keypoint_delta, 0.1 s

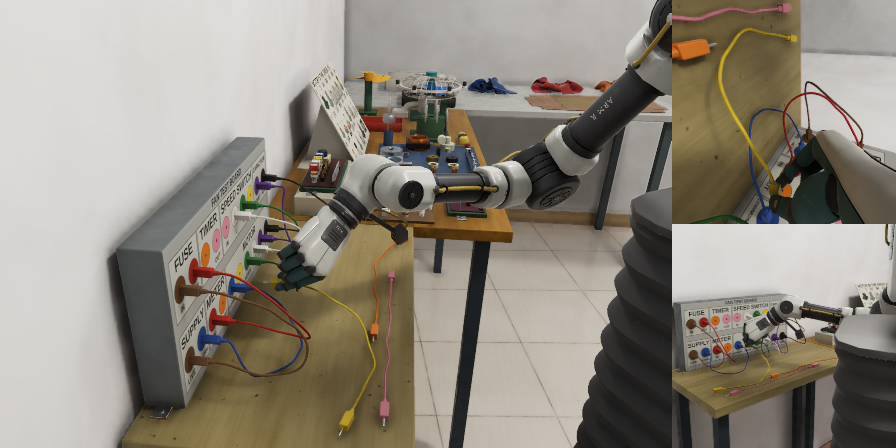R -84 451 760, -74 64 21, -12 18 -98, 2, tips 14 34 125, 16 56 126, 6 45 63, -10 43 56, -22 42 51. Base. Camera 532, 0 42 91, 100 0 0

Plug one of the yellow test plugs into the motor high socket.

R500500500500501496501499505t503513496i502485495m500500500r500500500l501499500 B500500500
